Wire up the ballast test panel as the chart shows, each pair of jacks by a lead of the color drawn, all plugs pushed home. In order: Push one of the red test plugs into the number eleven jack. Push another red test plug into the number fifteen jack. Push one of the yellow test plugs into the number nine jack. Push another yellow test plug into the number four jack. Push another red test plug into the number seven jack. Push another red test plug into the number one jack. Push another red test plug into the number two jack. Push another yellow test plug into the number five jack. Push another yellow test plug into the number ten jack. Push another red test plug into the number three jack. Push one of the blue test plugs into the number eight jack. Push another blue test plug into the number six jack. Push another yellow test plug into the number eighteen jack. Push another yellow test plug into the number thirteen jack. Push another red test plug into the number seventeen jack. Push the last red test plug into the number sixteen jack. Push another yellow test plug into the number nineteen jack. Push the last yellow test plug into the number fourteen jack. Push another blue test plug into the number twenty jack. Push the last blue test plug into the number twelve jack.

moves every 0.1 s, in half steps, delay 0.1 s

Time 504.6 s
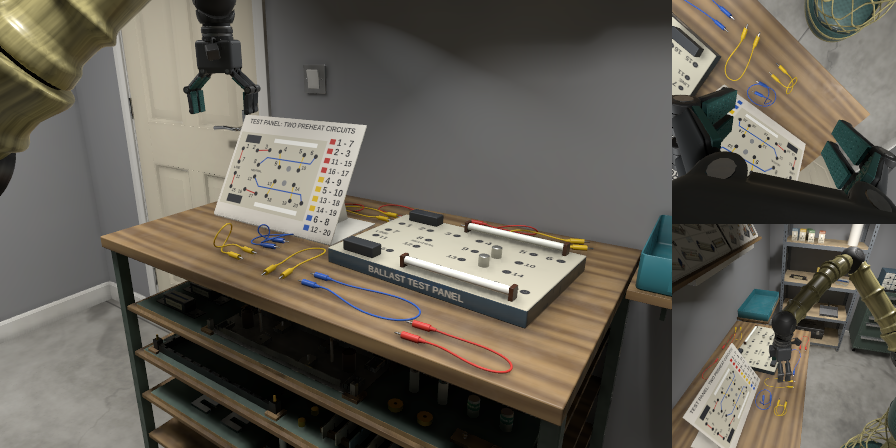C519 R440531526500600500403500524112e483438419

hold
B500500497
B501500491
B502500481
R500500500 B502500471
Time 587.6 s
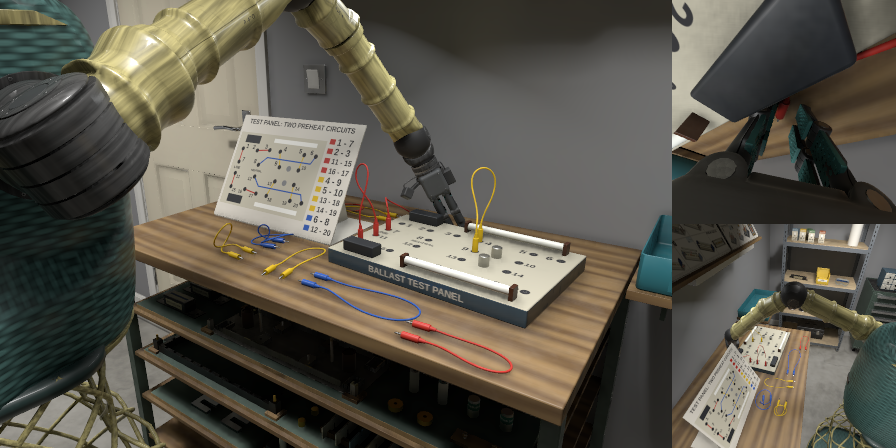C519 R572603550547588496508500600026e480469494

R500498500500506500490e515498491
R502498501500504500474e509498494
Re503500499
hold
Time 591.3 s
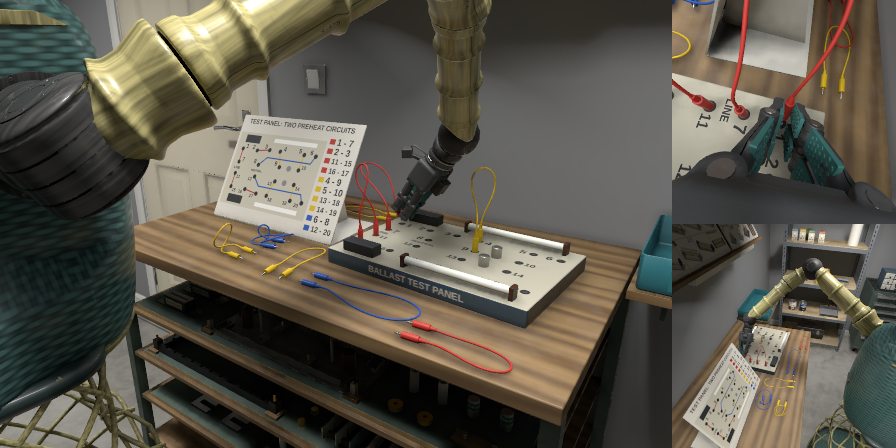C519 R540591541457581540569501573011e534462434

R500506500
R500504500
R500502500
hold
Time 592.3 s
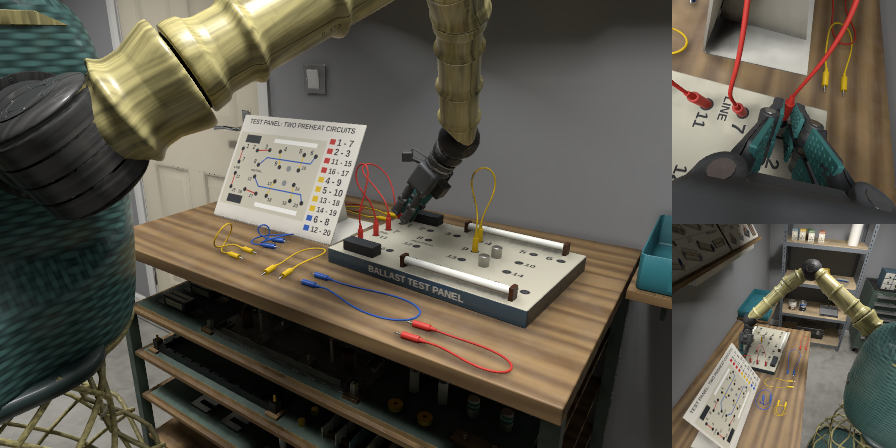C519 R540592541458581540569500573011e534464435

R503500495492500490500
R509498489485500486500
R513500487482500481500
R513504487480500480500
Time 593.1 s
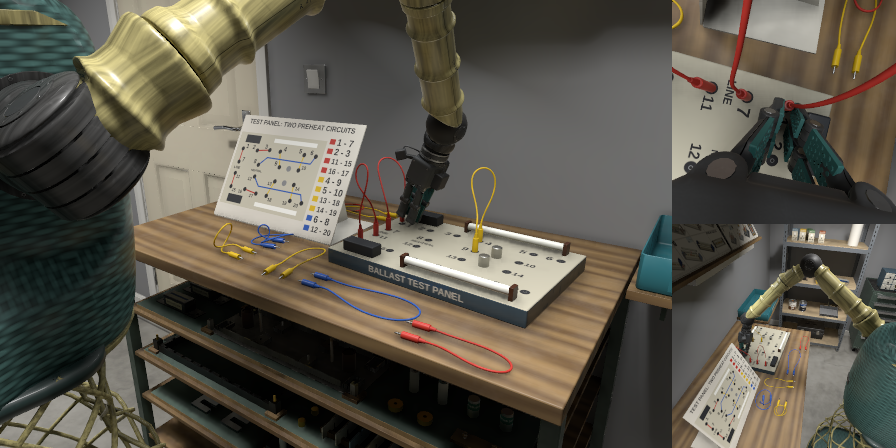C519 R543592538474593525569500573011e519452449

R501504498498500499500
hold
hold
hold
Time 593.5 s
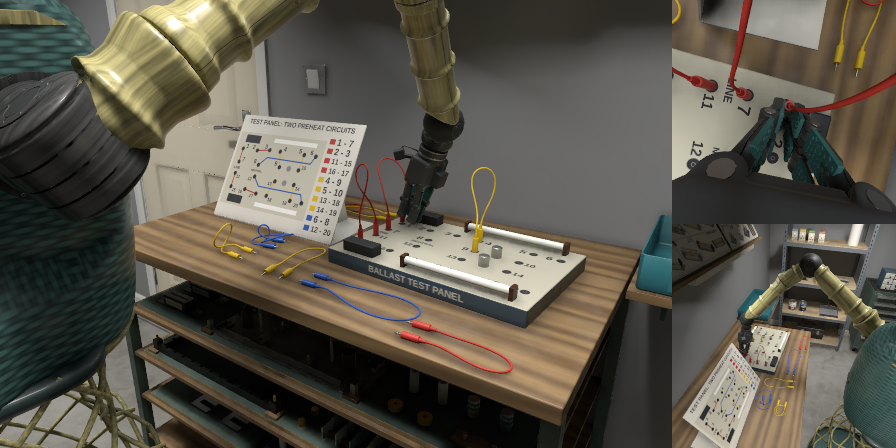C519 R543592538475594523569500573011e518452450

hold
hold
hold
R497508501
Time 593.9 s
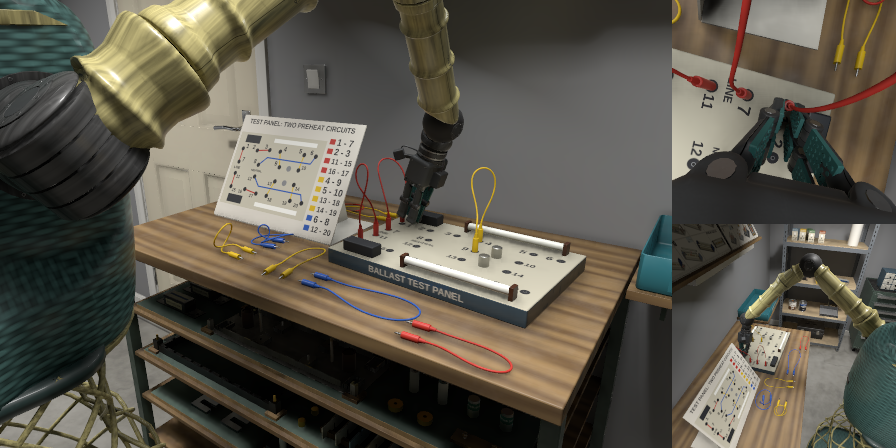C519 R543592538476594523569500573011e517452451

R497510501
R497514501
R497520501
R497522501
R497524501
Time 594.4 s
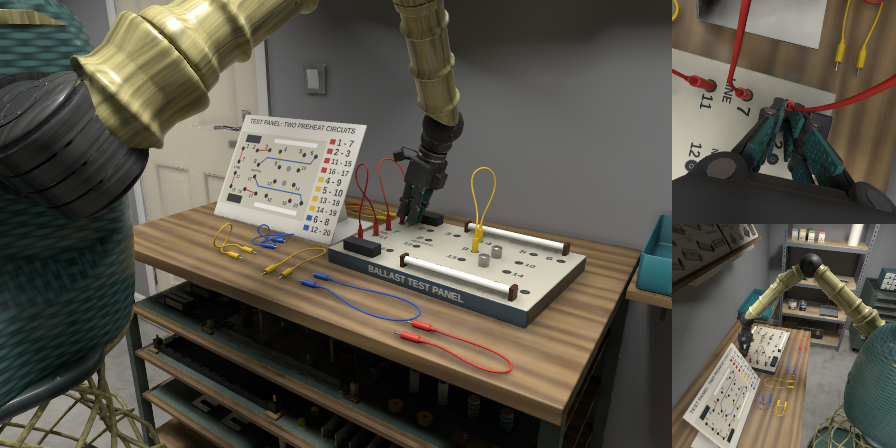C519 R543593538476594524569500573011e518452451

hold
hold
R498512499
R498506499497500498519
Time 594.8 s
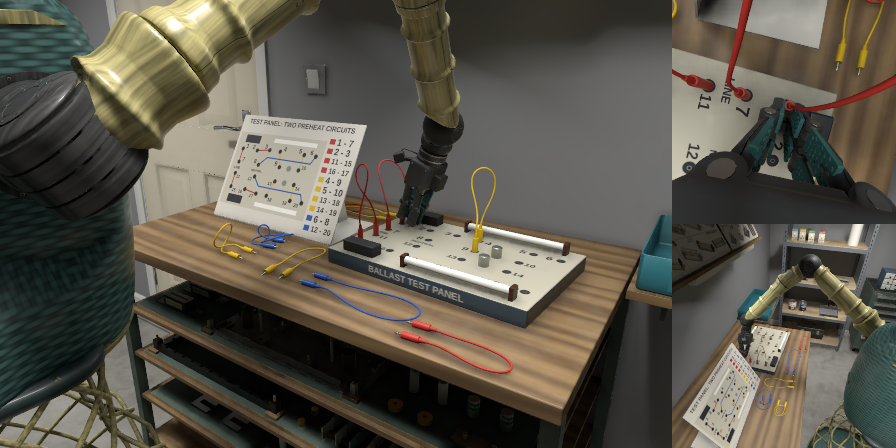C519 R543594538475594524569500573011e518453450

hold
R497502501
hold
R500496500
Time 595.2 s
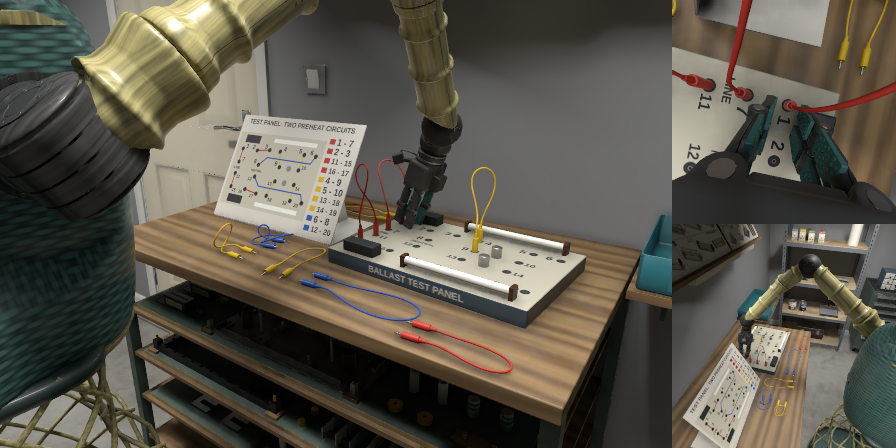C519 R543594538476594523569500573030e517453451

R505478496
R513454492
R520420484
R527398482
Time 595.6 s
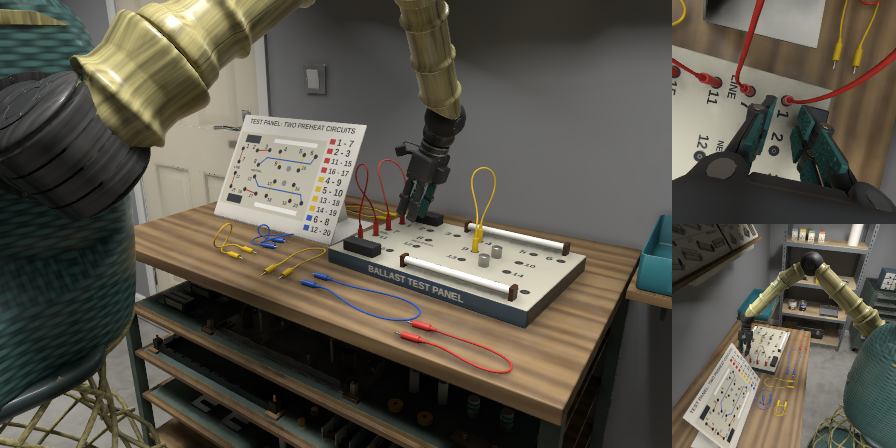C519 R545588537476594523569500573030e516450450

R539388499
R550398526501498503500e498486482
R558432565502496504500
R557470595502496504500
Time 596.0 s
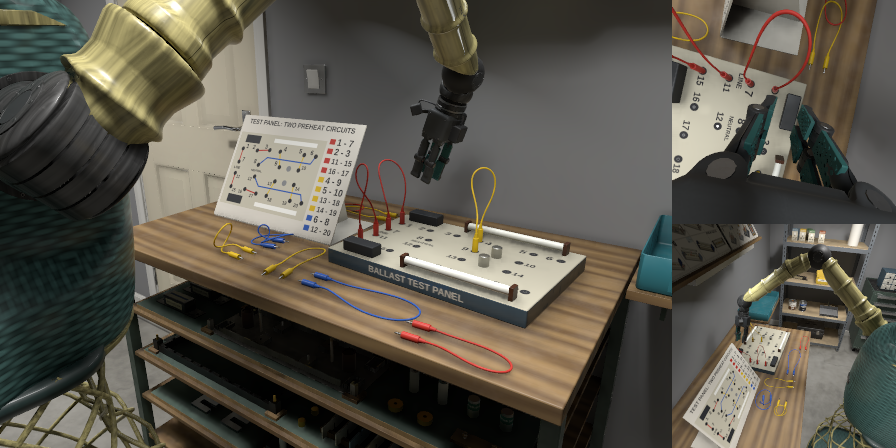C519 R554565539475594524568500573030e513441443

R526510613502496504500
R489536615503496502500
R455558602503498502500
R434570586505498503500
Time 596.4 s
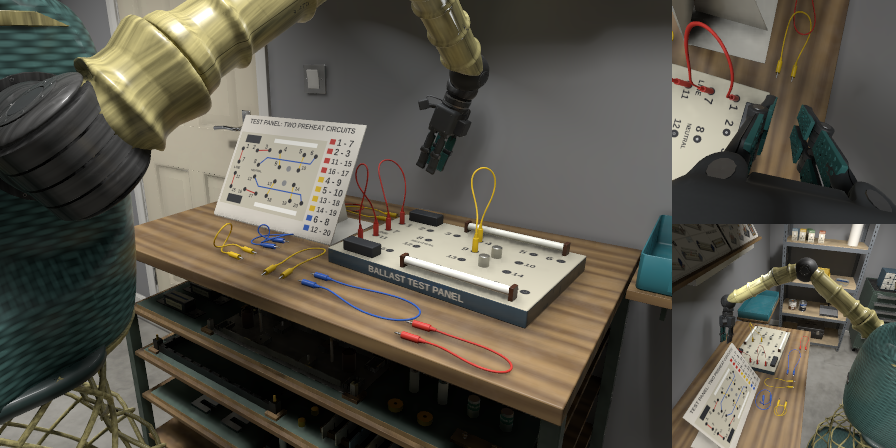C519 R557568562472593524566501575030e515456457

R427580574505496503500
R428582565
R437576552503498502500
R448564540503498502500
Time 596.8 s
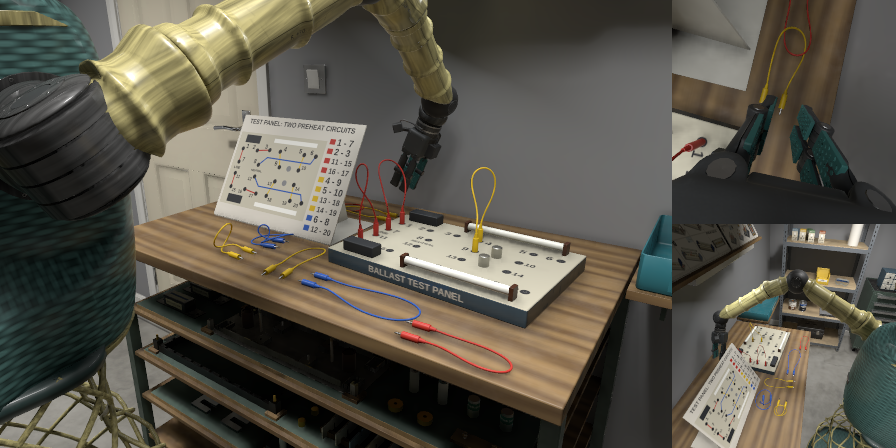C519 R542584577469592525564501577030e512468471

R465546525
R477532513
R488514507
R494504501502500501500
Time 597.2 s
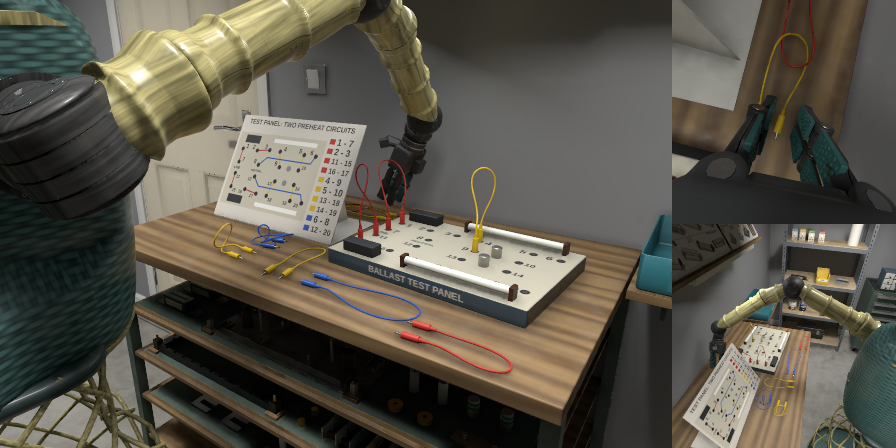C519 R536593582468591525563501577030e510475476

R500500500
hold
hold
hold
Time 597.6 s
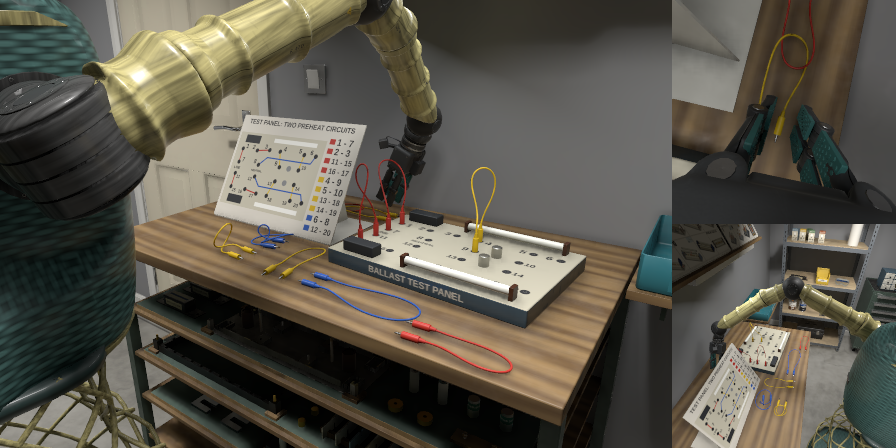C519 R536594582468591526563500577030e510475476

hold
hold
R499510502e508508496
R498520503503498499500e511514498
R498528503e508518503
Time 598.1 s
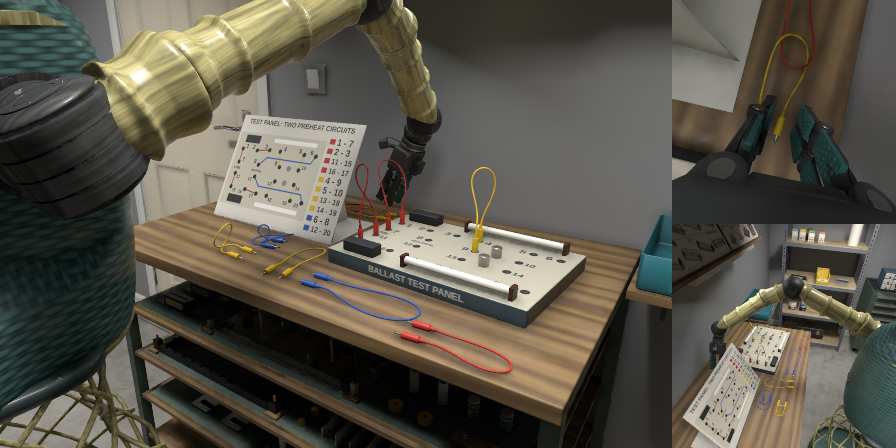C519 R535594582468591526564500577030e511476476

R495528504
R493526503
R495520504
R498512503
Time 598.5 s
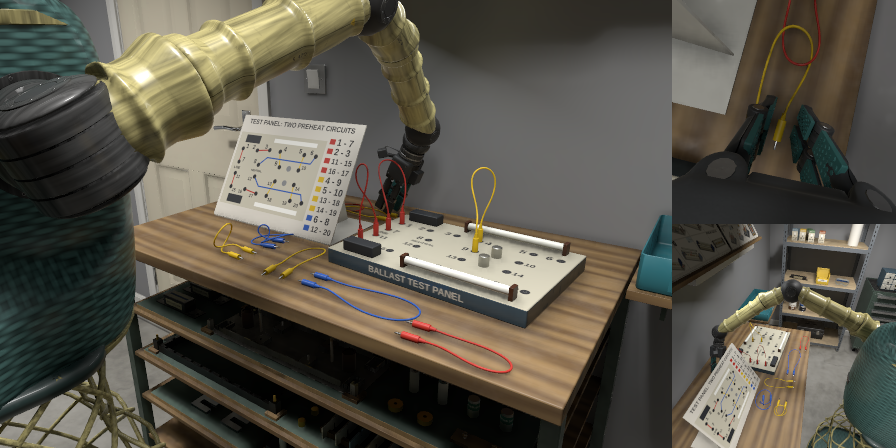C519 R535600583468591527563500578030e512480477

R499508502
hold
hold
hold
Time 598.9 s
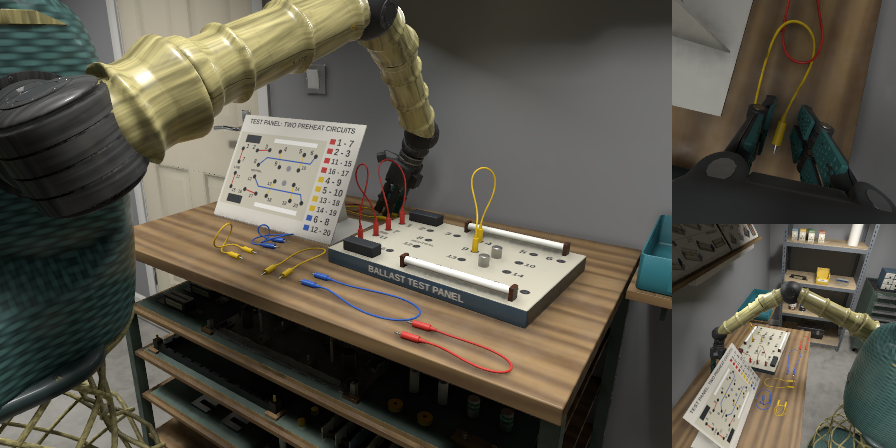C519 R534603584468591527563499578030e512481478

hold
hold
R500500500500500500470
hold
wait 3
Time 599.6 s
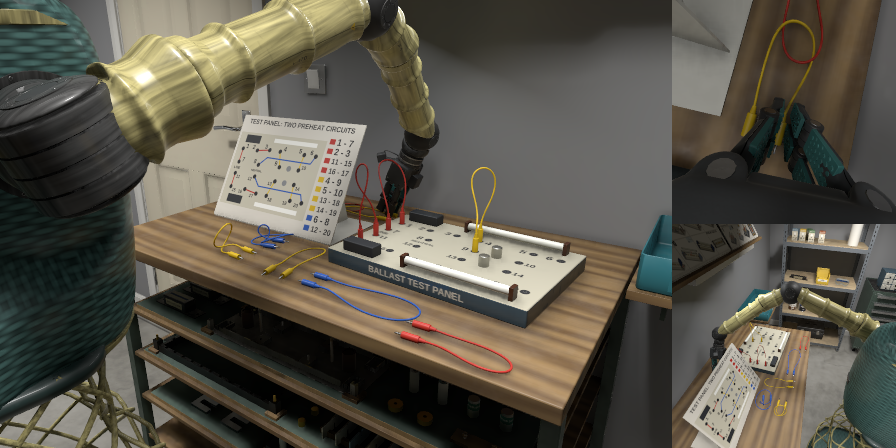C519 R535603584468591527563499578012e512481478

hold
R502492497
R508482491
R525474480
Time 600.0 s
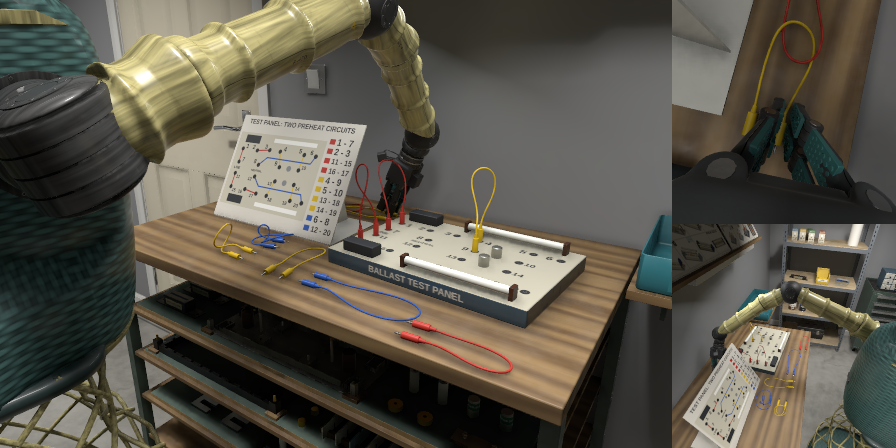C519 R535602583468591527563499578011e512481478

R549474465498500499500
R568482451497500498500
R582492441497500498500
R588498438495500497500
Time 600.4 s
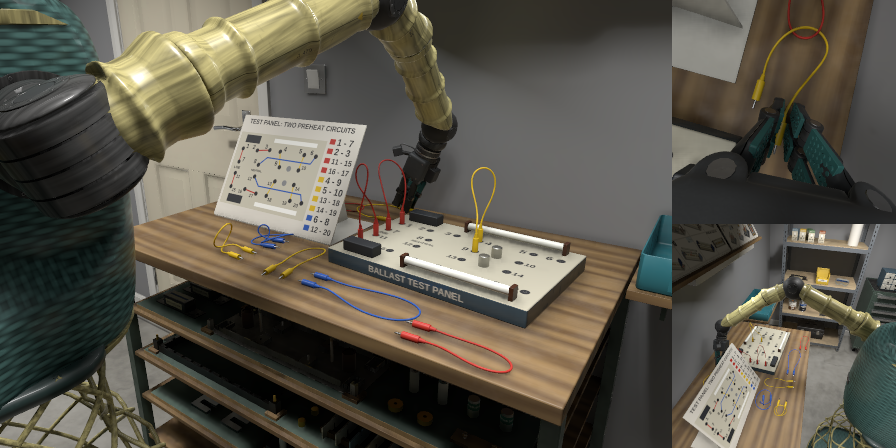C519 R547597575469591526563500578011e516477473

R589500437496500495500
R589502437496500495500
R589500437496500495500
R589500437496500495500e533514464
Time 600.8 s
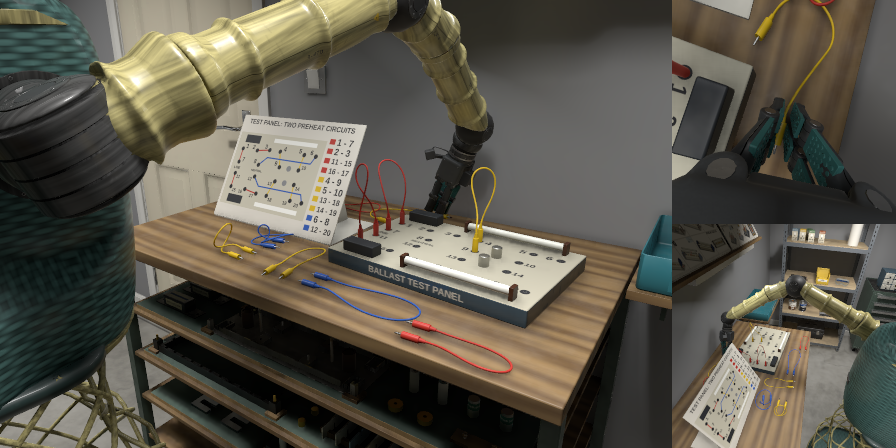C519 R566597561471593523563500578011e523479465

R589500437496500495500e533516464
R589500437496500495500e530518469
R588498438496500495500e528520473
R588500438494500494500e528526473
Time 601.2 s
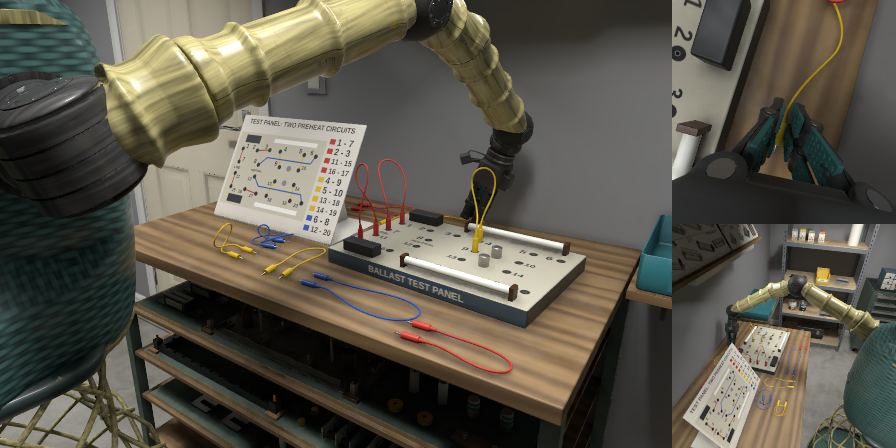C519 R586597547474594521563500578011e530482458

R589500437494500494500e525528473
R588500438496500495500
R587498437496500495500
R578504443496500495500
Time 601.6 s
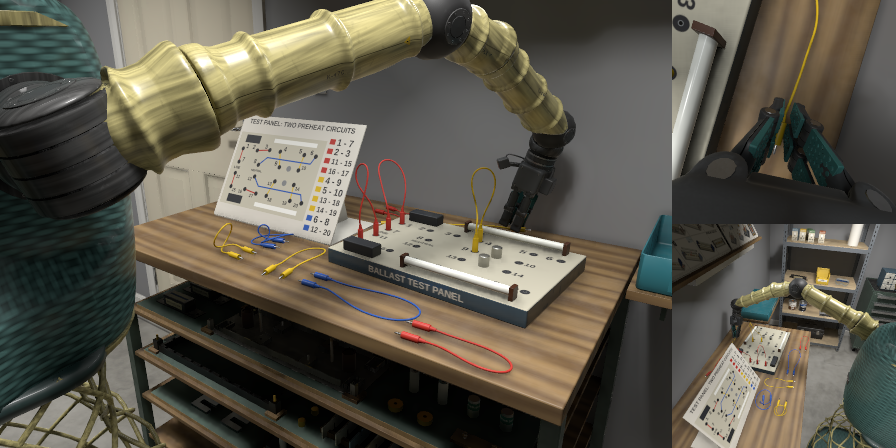C519 R606597533478596518563500578011e536489452

R563512455
R545520468499500497500
R527520482
R511514491
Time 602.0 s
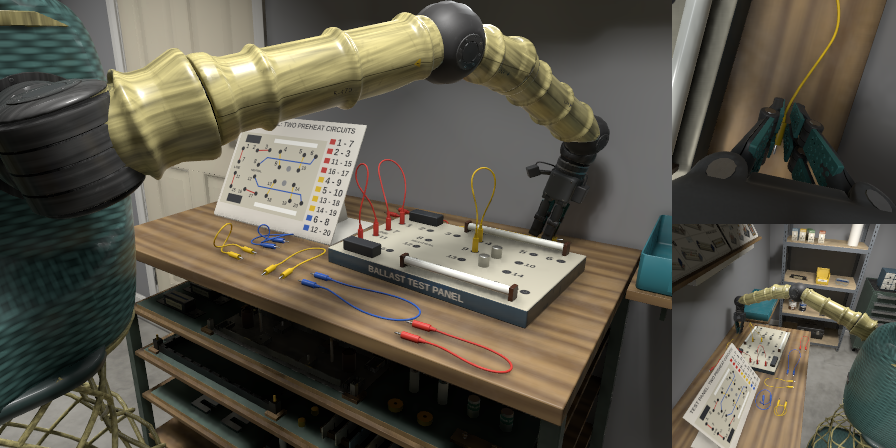C519 R619600524479596517562500578011e540497448

R502504497
hold
hold
hold
R500500500500500500515
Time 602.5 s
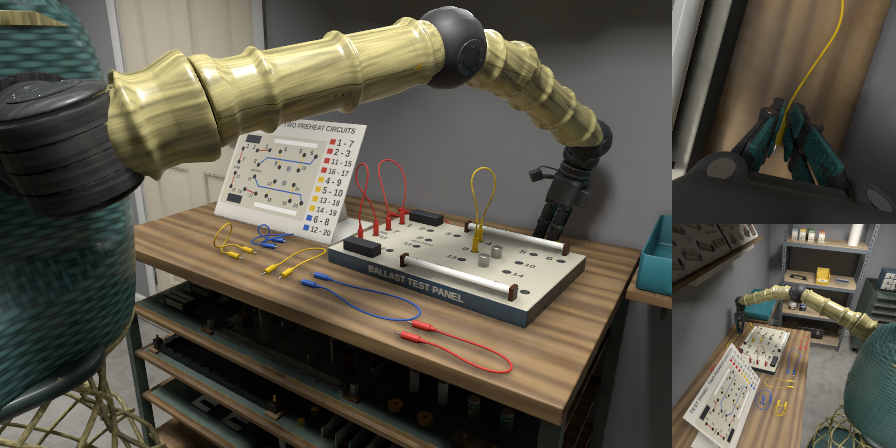C519 R619602523480597517563500578011e541499448

hold
hold
hold
R499490502498500496500
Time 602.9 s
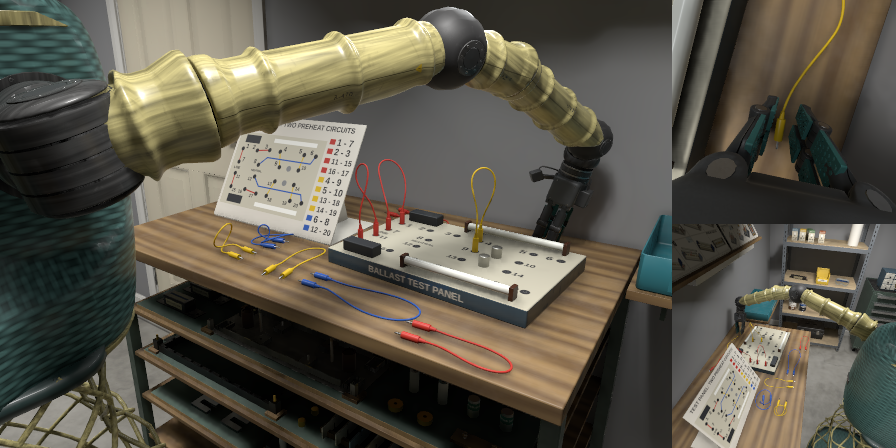C519 R620602523480597517563500578026e541500448

R499474502492500490500
R500462500479500477500
R502460497464500457500
R506466494455500444500
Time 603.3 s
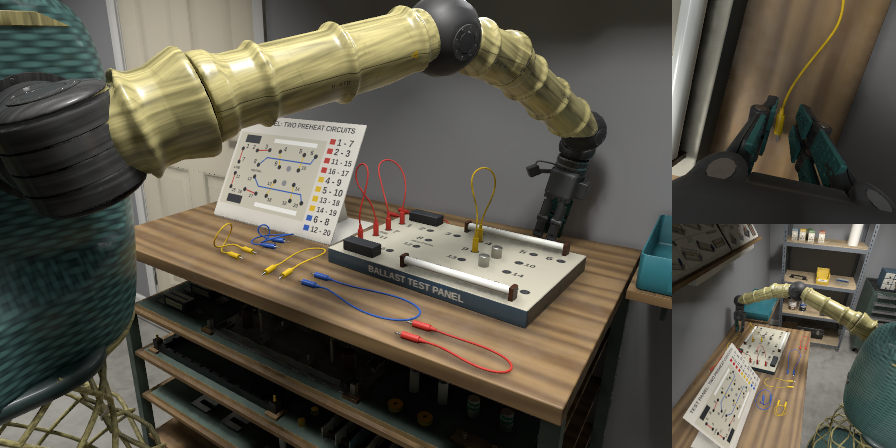C519 R620598523488599510563500578026e538493451

R510472492451498439500
R513480492454498443500
R510486492461500450500
R507490493467500459500
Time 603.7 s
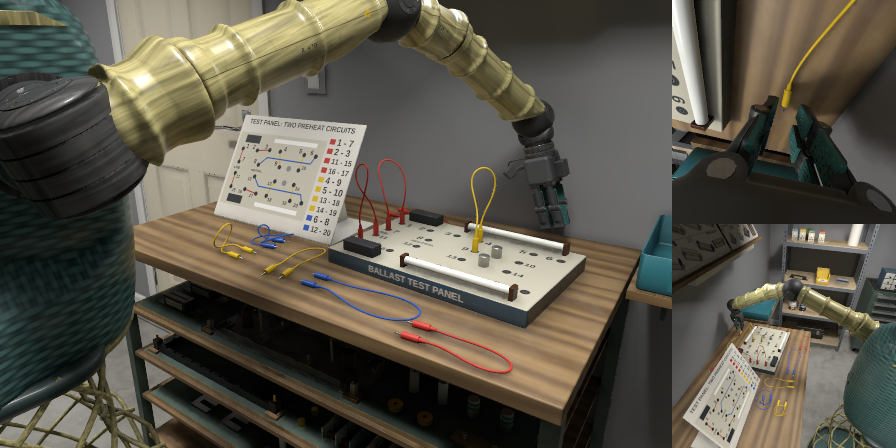C519 R622592521524595481562500579026e518483473

R505494496476500470500
R503496499486500481500
hold
hold
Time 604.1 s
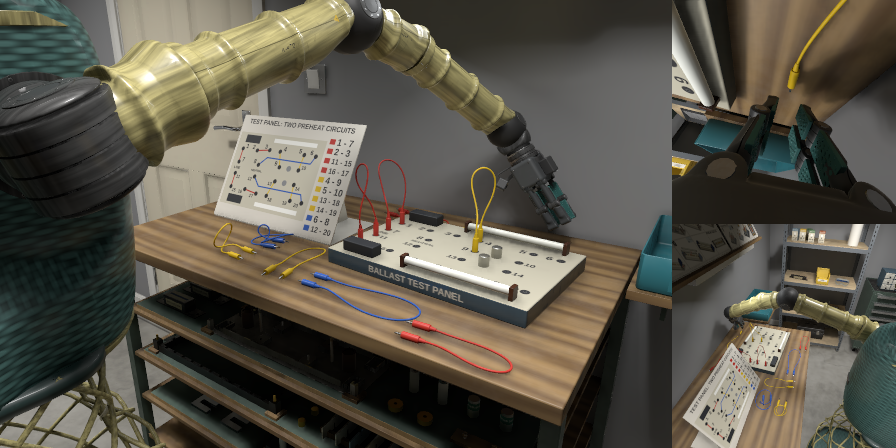C519 R624590520548580463562500578026e506487485

hold
hold
hold
hold
